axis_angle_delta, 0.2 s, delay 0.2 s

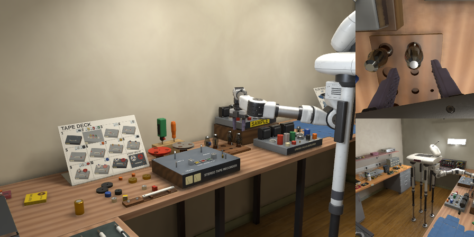R 814 52 130, 0 0 -100, -98 -20 1, 51. Base. Camera -560 1444 610, 81 -55 -21, -57 -82 -3

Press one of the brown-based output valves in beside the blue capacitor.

position: 0.1 -0.1 -0.7; rotation: 0.46 -0.89 -0.04 0.3
base: 0.0 0.0 0.0
